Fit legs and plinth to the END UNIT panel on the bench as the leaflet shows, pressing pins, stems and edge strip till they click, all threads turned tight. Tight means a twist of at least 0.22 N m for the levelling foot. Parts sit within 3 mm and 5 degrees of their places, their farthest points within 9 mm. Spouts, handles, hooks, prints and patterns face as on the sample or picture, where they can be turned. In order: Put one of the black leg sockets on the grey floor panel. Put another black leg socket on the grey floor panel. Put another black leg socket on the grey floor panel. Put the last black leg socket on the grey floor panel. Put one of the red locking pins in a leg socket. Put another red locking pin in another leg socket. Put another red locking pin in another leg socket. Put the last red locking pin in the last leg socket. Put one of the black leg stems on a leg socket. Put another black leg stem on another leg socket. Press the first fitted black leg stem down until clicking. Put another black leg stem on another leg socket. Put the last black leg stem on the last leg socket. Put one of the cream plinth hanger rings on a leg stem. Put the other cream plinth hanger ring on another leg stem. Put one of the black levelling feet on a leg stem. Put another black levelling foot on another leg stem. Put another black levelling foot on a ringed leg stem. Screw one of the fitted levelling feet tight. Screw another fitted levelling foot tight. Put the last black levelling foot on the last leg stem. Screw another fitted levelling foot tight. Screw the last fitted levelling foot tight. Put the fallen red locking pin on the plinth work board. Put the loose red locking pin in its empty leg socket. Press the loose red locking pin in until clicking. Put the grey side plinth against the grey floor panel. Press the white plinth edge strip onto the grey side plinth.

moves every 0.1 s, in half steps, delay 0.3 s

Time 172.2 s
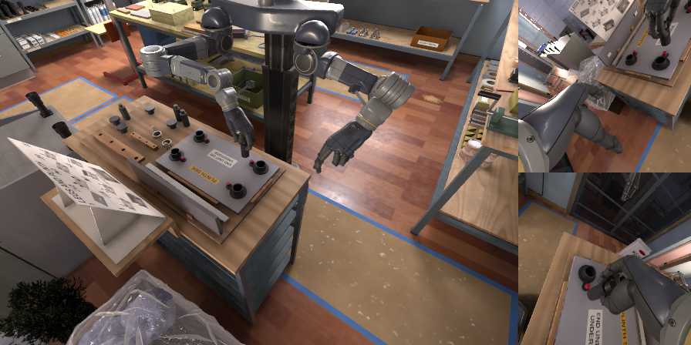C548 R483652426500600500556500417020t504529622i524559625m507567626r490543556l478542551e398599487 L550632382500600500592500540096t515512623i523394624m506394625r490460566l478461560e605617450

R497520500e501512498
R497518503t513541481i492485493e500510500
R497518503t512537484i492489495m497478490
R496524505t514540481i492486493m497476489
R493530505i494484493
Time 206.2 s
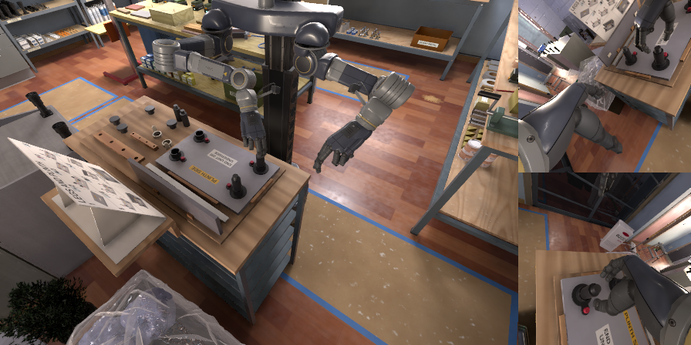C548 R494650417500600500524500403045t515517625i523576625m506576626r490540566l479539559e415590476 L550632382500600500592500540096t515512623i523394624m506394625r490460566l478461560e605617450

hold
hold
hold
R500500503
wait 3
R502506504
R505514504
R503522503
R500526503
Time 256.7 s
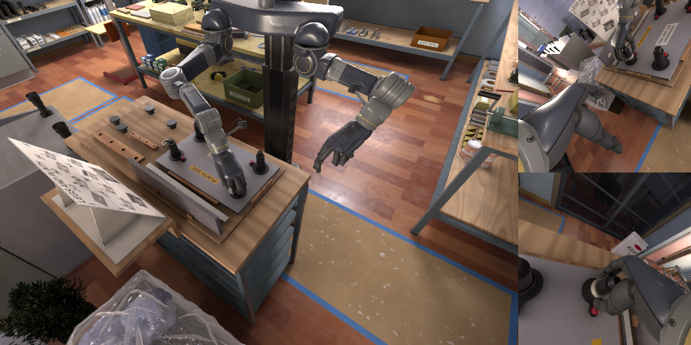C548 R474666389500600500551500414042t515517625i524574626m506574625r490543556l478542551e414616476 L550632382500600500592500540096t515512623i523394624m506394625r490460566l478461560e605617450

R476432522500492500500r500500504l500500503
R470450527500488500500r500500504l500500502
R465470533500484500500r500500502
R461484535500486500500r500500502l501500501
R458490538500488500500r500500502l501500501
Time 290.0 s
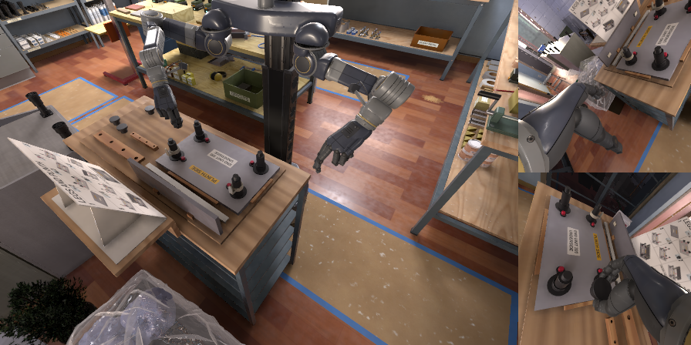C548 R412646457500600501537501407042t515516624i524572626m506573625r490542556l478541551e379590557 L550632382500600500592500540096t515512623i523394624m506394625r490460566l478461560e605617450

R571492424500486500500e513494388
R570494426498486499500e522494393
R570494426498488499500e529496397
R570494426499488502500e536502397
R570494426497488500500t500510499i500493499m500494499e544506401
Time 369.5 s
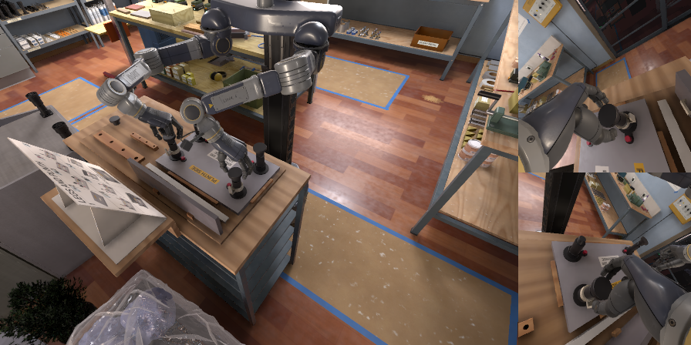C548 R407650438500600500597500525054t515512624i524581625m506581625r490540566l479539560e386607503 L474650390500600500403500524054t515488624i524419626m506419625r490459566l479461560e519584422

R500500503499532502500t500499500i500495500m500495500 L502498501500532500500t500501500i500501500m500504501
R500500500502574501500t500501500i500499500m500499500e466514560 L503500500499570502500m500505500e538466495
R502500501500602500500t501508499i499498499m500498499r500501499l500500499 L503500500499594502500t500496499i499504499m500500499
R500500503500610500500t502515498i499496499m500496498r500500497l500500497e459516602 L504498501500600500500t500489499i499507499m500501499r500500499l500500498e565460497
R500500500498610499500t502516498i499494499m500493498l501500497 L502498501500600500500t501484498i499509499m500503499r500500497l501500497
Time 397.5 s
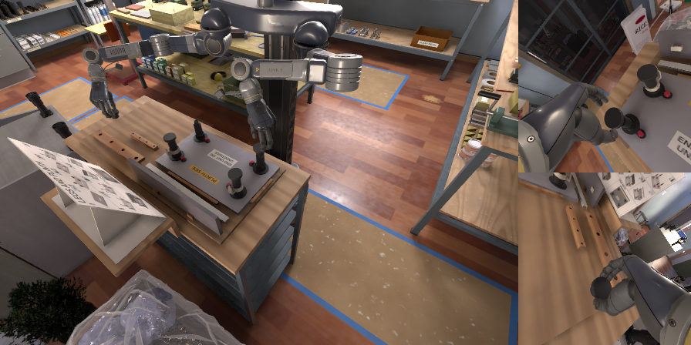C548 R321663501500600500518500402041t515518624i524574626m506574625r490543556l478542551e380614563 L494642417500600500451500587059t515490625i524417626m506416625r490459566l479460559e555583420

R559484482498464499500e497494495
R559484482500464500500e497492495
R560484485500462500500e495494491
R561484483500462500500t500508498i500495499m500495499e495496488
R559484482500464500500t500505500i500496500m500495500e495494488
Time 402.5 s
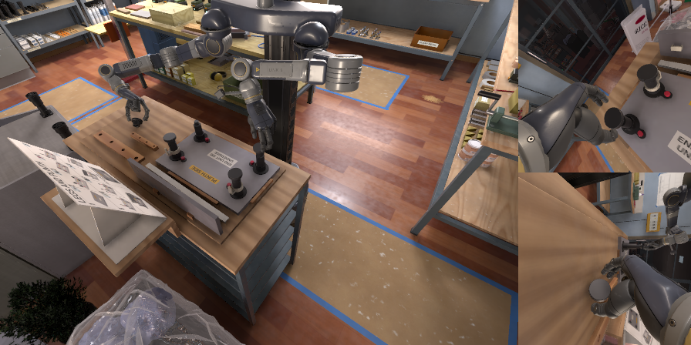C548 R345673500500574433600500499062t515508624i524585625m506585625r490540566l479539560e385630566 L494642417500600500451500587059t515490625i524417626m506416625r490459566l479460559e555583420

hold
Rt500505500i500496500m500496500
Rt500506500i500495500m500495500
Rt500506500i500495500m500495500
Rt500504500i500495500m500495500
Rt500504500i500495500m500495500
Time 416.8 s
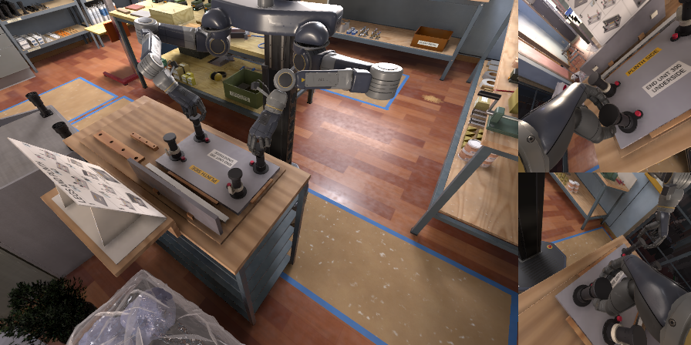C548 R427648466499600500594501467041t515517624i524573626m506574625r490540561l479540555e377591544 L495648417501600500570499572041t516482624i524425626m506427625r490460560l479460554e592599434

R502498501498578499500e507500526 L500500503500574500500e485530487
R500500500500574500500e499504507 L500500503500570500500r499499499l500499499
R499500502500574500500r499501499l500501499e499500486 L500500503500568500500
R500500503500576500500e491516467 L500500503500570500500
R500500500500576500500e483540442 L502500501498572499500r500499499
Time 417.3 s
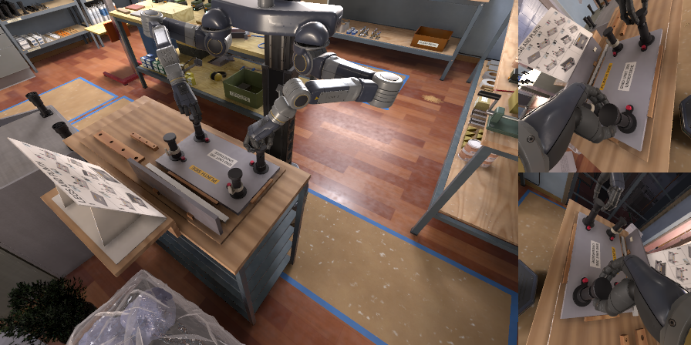C548 R428649466500600500544500410041t515517624i524573626m506574625r490541558l479541552e379589558 L494648417500600500600500507041t516482624i524425626m506427625r490459558l478459552e595608436

R500500500500580500500r500501499e485522415 L500500503498576499500
R499500502500588500500 L502500504500582500500
R499498502499594502500 L503500503500586500500e428494461
R500500500502602501500 L503500503498592499500
R500500503502606501500e544456354 L503500503498598499500e419456463
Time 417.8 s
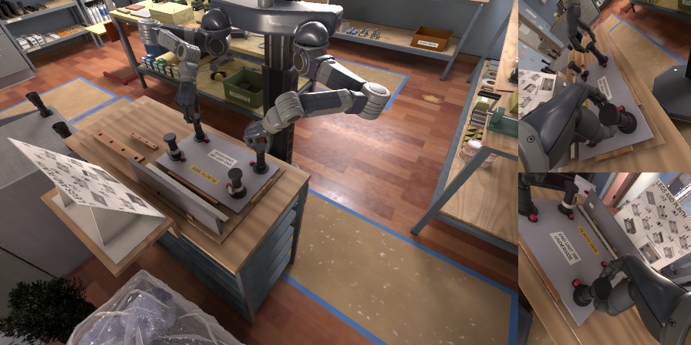C548 R427649466500600500474500403041t515517624i524573626m507574625r490542556l478542551e376594546 L494649417500600500582500443041t516482624i524425626m506427625r490458556l478458551e583612427

R500500503502608501500e560438378 L505500504500602500500e421416470
R500498503500602503500e557444410 L505500504500594500500e423404480
R502498504499564502500e537470453 L503498503500558500500e450440492
R500498503500524500500
hold
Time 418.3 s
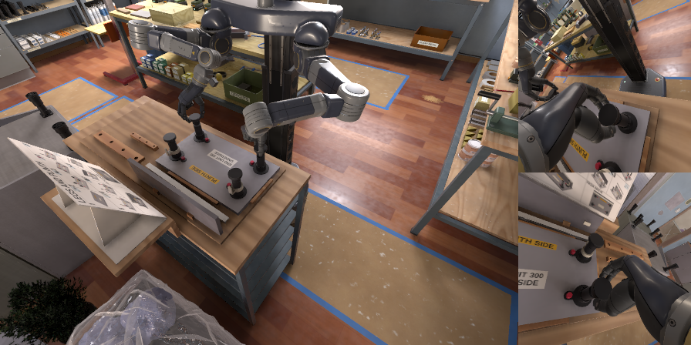C548 R427649466500600500406500465041t515517624i524573626m507574625r490542556l478542551e385583511 L494649417500600500506500400041t515482624i524425626m506427625r490458556l478458551e562603418

hold
R502498501500502500500t501511499i499494499m500494499r500501500 L504500501498502499500t502489498i499507498m500505498r500499500e497494500
R500498503500504500500t500504500i500498500m500498500r500501500 L504500501498504499500t501496500i500502500m500502500r500499500e494488501
R502500504499504502500t500499500i500501500m500501500r500499500 Lt500501500i500499500m500499500r500501500e499490502
Rt500498500i500502500m500502500r500499500 L503498503500500500500t500502500i500498500m500498500r500501500
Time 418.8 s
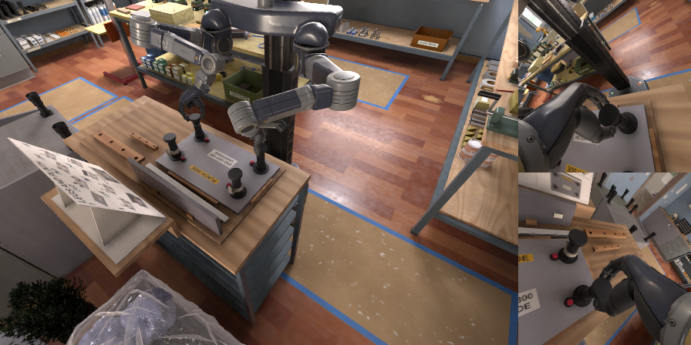C548 R427649466500600500400500493041t515517624i524573626m507574625r490542556l478542551e389579505 L494649418500600501481501402041t514482624i524425626m506427625r490458556l478458551e556595417

Rt500497500i500504500m500504500 Lt500503500i500497500m500496500
R502498501t500496500i500505500m500504500 Lt500504500i500495500m500496500
Ri500507500m500505500r500500503l501498502 L502500501t501504500i500495500m500494500r500500503l501502502
Rt500499500i500505500r500499504l501497503 Lt501502500r500501504l500501503
Rr500499507l500498505 L499500502r500501507l501502505
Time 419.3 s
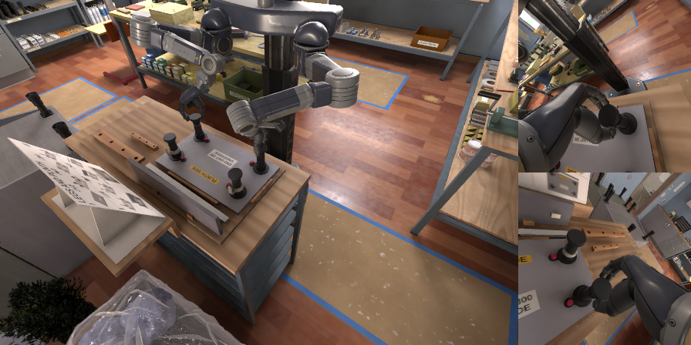C548 R427649466500600499400499496047t515514625i524575626m507576626r490542556l478542551e390579504 L494649418501600500478501402046t514485625i523423626m506425625r490458556l478458551e555593417

Ri499500500 Ll500501503
Rr500500504l500500503 Lr500501504
L500500503r500500502l500500502
Rr500500502l501500502 Lr500500502
hold
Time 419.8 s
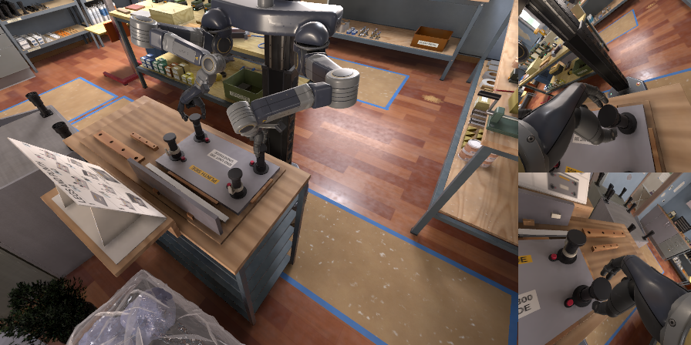C548 R427649466499600499400499496055t515512625i524582626m507581626r490541563l478539556e390579504 L494649417500600500478500402055t515488625i523418626m506419625r490459563l479460556e555593417

R500500503500498500500l500500502 Ll500500502
R500500503500496500500l500500501 L500498503499496502500
R502500501500472500500e483514517 L500498503499472502500
R502500501501430498500e462534552 L502498501500434500500
R502500501501404498500e447548586 L502500501500410500500
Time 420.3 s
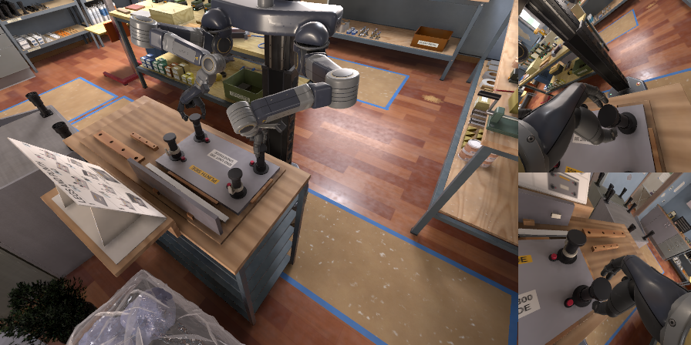C548 R427649466499600500400499495054t515512625i523581626m507581626r490541566l479539559e390579504 L494649417500600500479500402055t515488625i523418626m506419625r490460566l478460558e555593417

R500498503500398500500e446560611 L502498501500406500500l501501500
R500498503499402502500e456562627 L500496503500408500500e581490531
R502498501497406500500 L500498500500412500500
R502498501498410499500 L501500498499416502500e570502538
R502500501500414500500 L502500501499420502500
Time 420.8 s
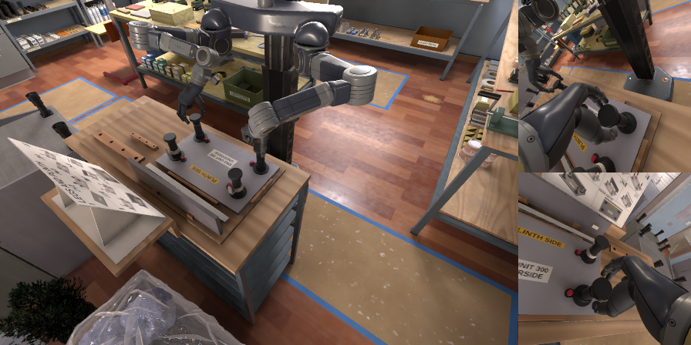C548 R427649466500600501423501436054t515512625i523581626m507581626r490541566l479539559e380589521 L494649417500600500538500408055t515488625i523418626m506419625r490460566l478461559e570593421

R502500501500418500500 L502500501500424500500
R502498501498420499500 L503500500500426500500e545488537
R500498500498420499500 L503498500499426502500e537498534
R502500501498420499500 L502498501500426503500e531502528
R502500501500420500500e500554484 L500498503502426501500e522498521
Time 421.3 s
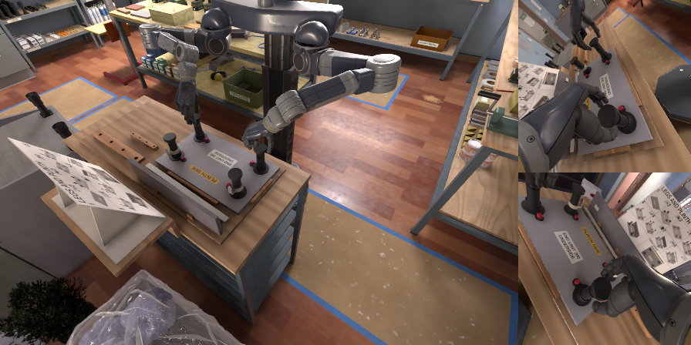C548 R427649466499600501496501400054t515512625i523581626m507581626r490541566l479539559e376600552 L494649417501600500592499462055t515488625i523418626m506419625r490460566l479461559e588590432

R502500501500420500500 L500500503500426500500e508500509
R502500501500420500500 L500500500500428500500e500498500
R500498503499420502500 L502498501500426500500e490510487
R502500504499418502500 L502498501500424500500e476534470
R503500503500416500500 L503498500499420502500e455534457
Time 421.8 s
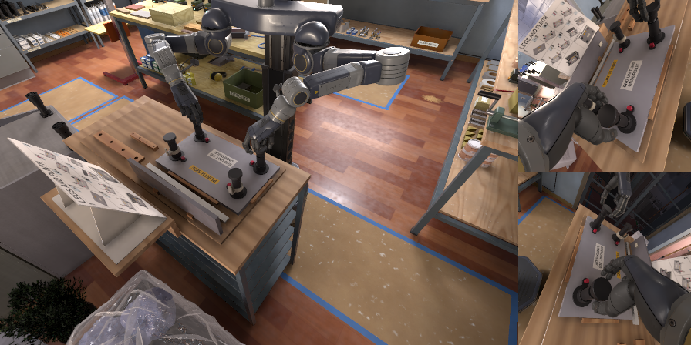C548 R428649466500600500565500424054t515512625i523581626m507581626r490541566l479539559e377612553 L494649417501600500595499531055t515488625i523418626m506419625r490460566l479461559e596589439

R502500501500408500500 L503500500500412500500
R500500503499400502500 L502500501500404500500
R500500503500396503500e512468401 L502500501498400499500e382476438
R500500503502394501500e514418408 L502498501500400497500e375468450
R500498503500394500500e524390416 L502498504501398498500e375450469
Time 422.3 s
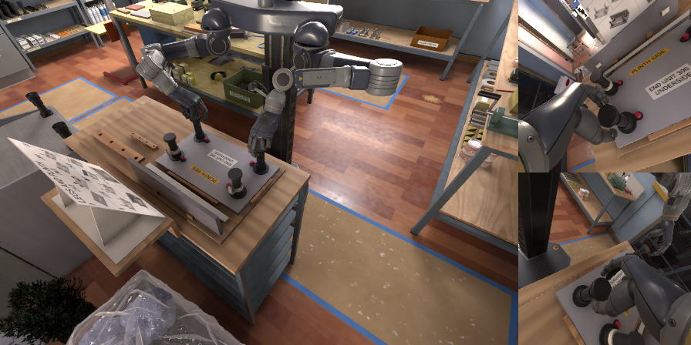C548 R428649466500600500600500495054t515512625i523581626m507581626r490541566l479539559e377615534 L495649417500600501549500587055t515488625i523418626m506419625r490460566l479461559e587593431

R500498503500400500500t500504500i500496500m500495500e534392424 L503498505500404497500t500496500i500504500m501504500e391448484
R500498503500436500500t500505500i500495500e527428452 L503496503500438497500t500495500i500505500m501505500e430468496
R500498503500474500500t500505500i500495500m500494500e515466479 L502498501500474500500t500495500i500505500m500505500
R500498503500496500500t500504500i500494500m500494500e505480497 L502498504500496500500t500496500i500505500m500505500
R502498501499510502500t500499500i500494500m500494500e501484506 L502500504501510498500t500496500i500505500m500505500
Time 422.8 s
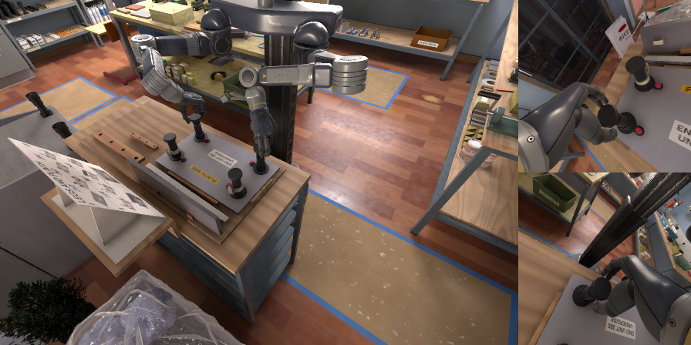C548 R427649467500600500559500581053t515513625i523581626m507580626r490541566l479539559e382595510 L495649417500600500460500592053t515487625i523419626m506419625r490460566l479461559e557583420

R502500501499546502500i500493500m500500499e487492531 L502500501501542498500t500501500i500501500m500505500e538522501
R502500501498580499500t501506499i500498499m500498499 L500500500500576500500t500497499i500502499m500501499e576542506
R502500501498596499500t502513498i500498499m499496499r500500498l500501498 L502500501500590500500t500490499i500504499m500503499r500500498l500499499e600546518
R502500501500598500500t502518497i499496498m499492498r500500497l501500497e474510588 L502500501500592500500t500484498i500507499m500504499r500500497l500500497
R502498501500598500500i499494499l501501497 L500500503499592502500t500484497i499508499m500506498l501500497
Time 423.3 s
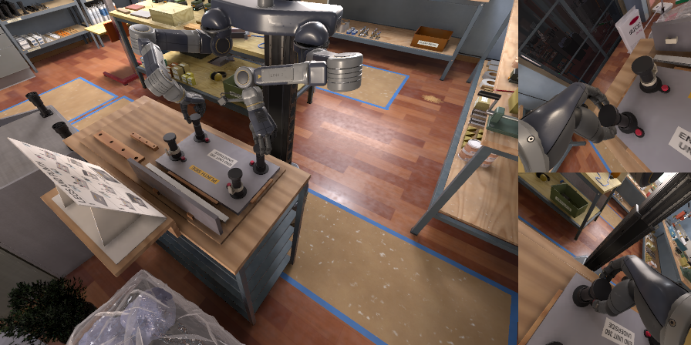C548 R427649467499600500562500578044t514514625i523572626m507573626r490541566l479539559e383588511 L495649417500600500462500593044t515484625i524425626m506427626r490460566l479461559e557584420

R502500501498598499500i499492499m500491498r500500497l501501498e482528597 L499498502499590502500i499510499m500508498r500500497l501500497
R500498500498594499500r500500497l500500498 L499500502500588500500r500500497
R500498500500590500500l500500498 L502500501502586501500r500500497l500500498
R500500500500588500500r500500497l500500498e507490573 L502500501502584501500t501485497r500500497l500500498
R502500501499586502500e508494569 L500500500500580500500
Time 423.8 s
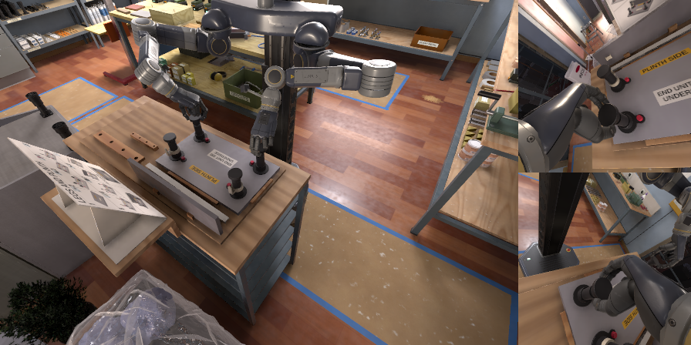C548 R428649466499600500600501498041t515517624i524573625m506574626r490541562l479540556e377591535 L495649417500600500546500589041t515482624i524425626m506427625r490460563l479461556e585593429

R500500503500582500500r500501497l500501498e510490553 L500498500500576500500r500499497l500499498
R499500502498576499500e510490537 L499500502500574500500
R500498500500574500500e504496524 L500500503500570500500
R502500501500572500500r499501498l500501499e499504507 L500500503500568500500r499499499l500499499
R500500503500572500500e493522489 L502500501500568500500
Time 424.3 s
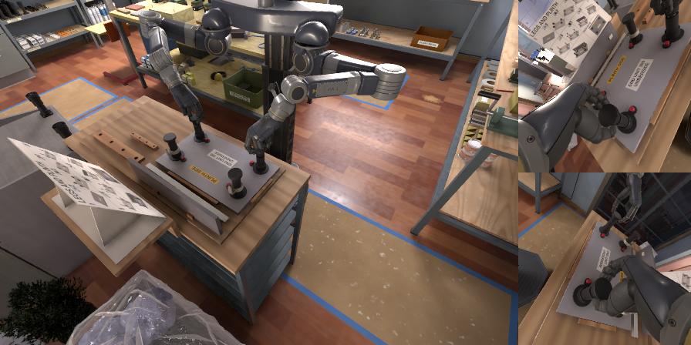C548 R427649466499600500566501425041t515517624i524572626m506574626r490541558l479540553e378589555 L494649417500600500595500532041t515482624i524426626m507427625r491460558l479460553e596602437

R499498502500572500500e486546467 L500498503500568500500
R497500500500580500500e481562435 L500500503498574499500r500498499l500499499
R499500502500588500500e486534402 L500500503498580499500
R499500502500592500500 L500500503500586500500
R499500502502596501500e511468356 L502500501500590500500e425484458
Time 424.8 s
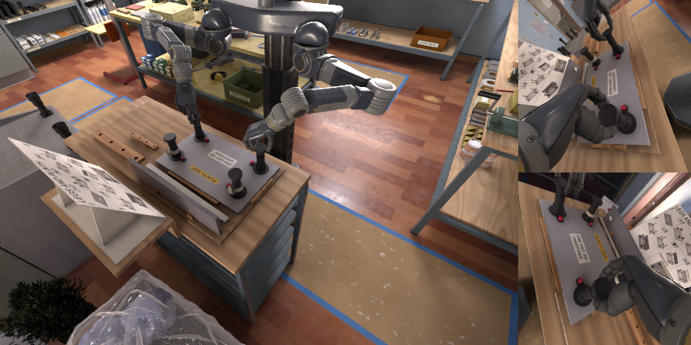C548 R427649466500600500504500400041t515517624i524572626m506574626r490542556l478542551e378594555 L494649417500600501595501468041t515482624i524426626m507427625r490458557l478459551e589611432

R500500503502600501500e529442353 L503500503498590499500
R500500503502600501500e548424368 L502500504498592499500e420472467
R500500503500600500500e556428393 L502498504500592500500e421446473
R499498504500596500500e556444417 L502498504500588500500e425422484
R499498504500564500500e537464453 L502498504498560499500e450442495
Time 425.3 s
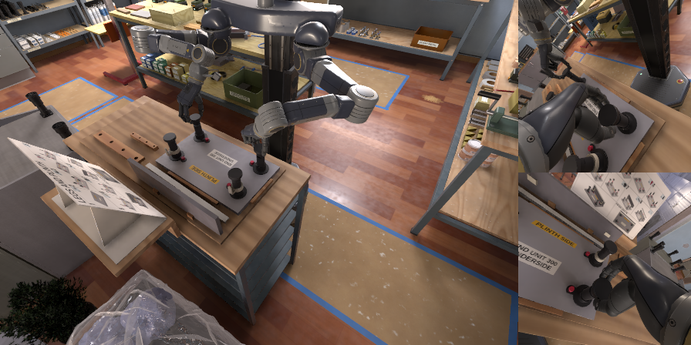C548 R427649466500600500426500433041t515517624i524572626m506574626r490542556l478542551e379592523 L494649417500600500542500409041t515482624i524426626m507427625r490457556l478458551e570610421

R500498503500526500500 L500498503500524500500
hold
L503498503
Rt501513498i499494499m500493498r500501500 Lt501487498i499507498m500505498
R500498503500502500500t500505499i500497499m500497499 L502498501498502499500t501494499i500503499m500502499e493494499
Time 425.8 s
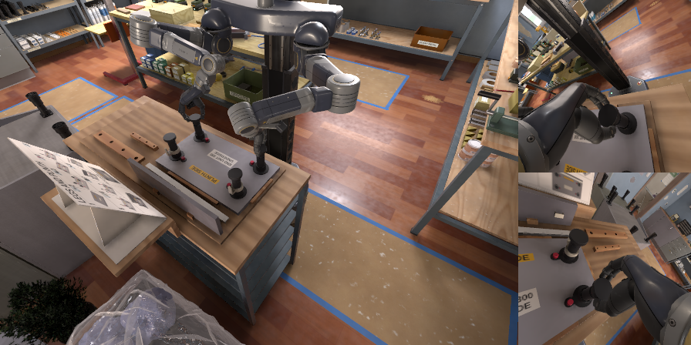C548 R427649466500600500400500493041t515517624i524572626m506574626r490542556l478542551e389579504 L494649417500600500481501402041t515482624i524426626m507427625r490457556l478458551e556597417

R502498501500504500500t500499500i500501500m500501500r500499500 L502498501498504499500t500501500i500499500m500499500e492482501
Rt500498500i500502500m500502500r500499500 Lt500502500i500498500m500498500e496482502
R503498503500494500500t500498500i500503500m500503500 L500498503499494502500t500503500i500497500m500497500
R502500501500460500500t500497500i500504500m500504500e478518526 L502500501499462502500t500504500i500496500m500496500e529492506
R502500501500418500500t500496500i500507500m500506500r500500503l501498502e456538562 L502500501500424500500t500505500i500495500m500494500r500502504l500501503
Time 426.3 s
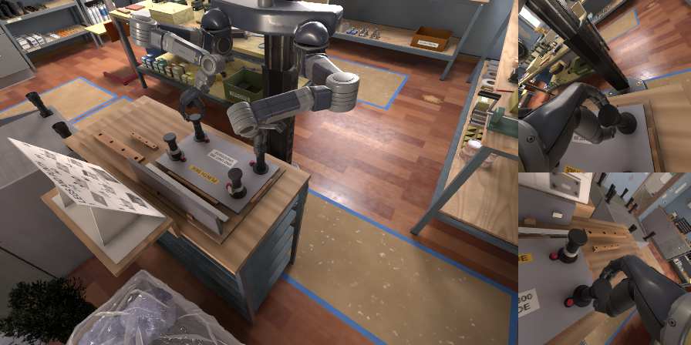C548 R427649466500600500400500494043t515515624i524573625m506574626r490542556l478542551e390579504 L494650417501600500479500402043t515483624i524425625m507426625r490457556l478458551e555595417

R502500504498398499500t500498500r500499504l500499503e445558597 L500498503500404500500t500502500r500501503
R502498504498396499500r500499507l500498506e444568623 L500496503500402503500r500502507l501502506e583512528
R500498503499402502500 L499496502500408503500r500500504l500501503
R500498500499406502500r500500504l500500503 L500500500500414500500r500500504l501502503e573492537
R502500501500410500500r500500502l501500502 L503500500500418500500r500500502l501501503
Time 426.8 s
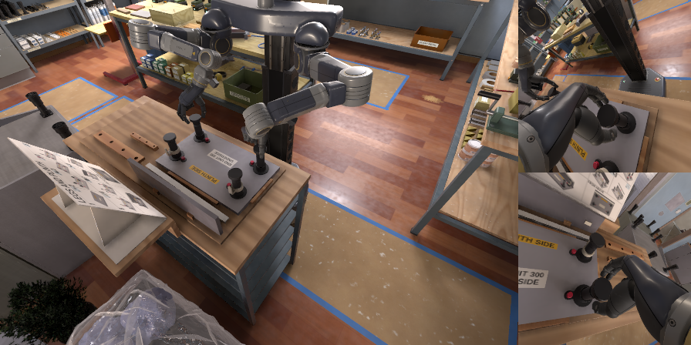C548 R427650466500600501416500446054t515511624i524580626m506581626r490541559l478540553e382586516 L494650417501600500527499404055t514489624i524419626m507420625r490458559l478459553e567593420

R502500501500416497500m500499500r500500502 L503498500500422500500r500500502
R502500501500420497500 L502498501499424502500e550488539
R500498500498420499500l500500501 L502500501499424502500r500501501l500500501e545492537
R500498500498420499500 L502500501502426501500r500501501e534494531
R502498501498420499500 L502498501502426501500r500501501e526500525
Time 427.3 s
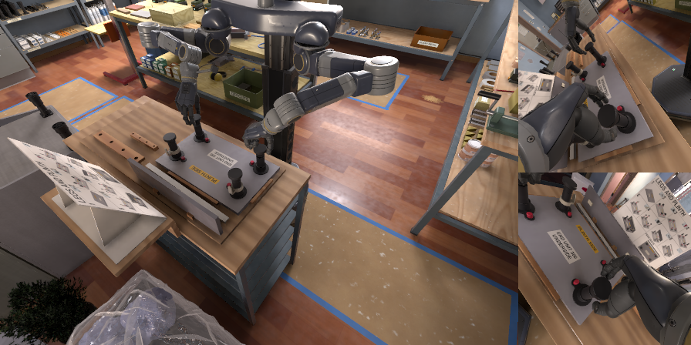C548 R427650466499600501487501401055t515511624i524581626m506582626r490540565l479539559e376598550 L494649417501600500589499454055t515488624i524418625m507419625r490459564l479461558e586591431

R502500501498420499500e497534482 L502498501500426500500e517500517
R502500501500422500500 L500498503500428500500e508502506
R500500503499422502500 L502500501499428502500e497500497
R502500504499418502500 L502500501500424500500e485518480
R503500503500418500500 L502498501500422500500e471540463
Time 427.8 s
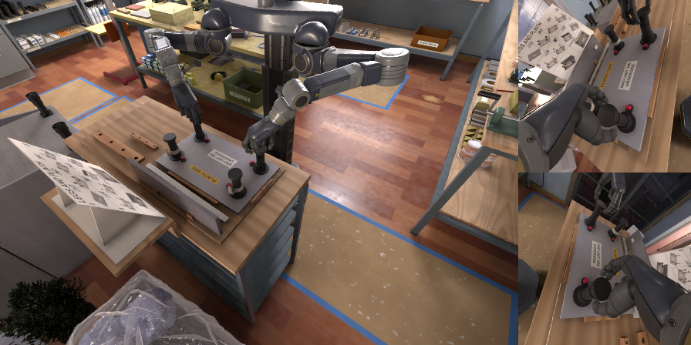C548 R427649466500600500559500419055t515511624i524581626m506581626r490541566l478539560e377607555 L495649417501600500597499523055t515488624i524418625m507419625r490460566l479461559e595589439

R502498501500412500500 L501498498500416500500e446526449
R500498503499404502500 L501500498500410500500
R500500503499398502500e512496398 L502500501498404499500
R500500503502396501500e515462401 L500498503498400499500
R500500503502394501500e521420406 L502498504500398497500e377464454
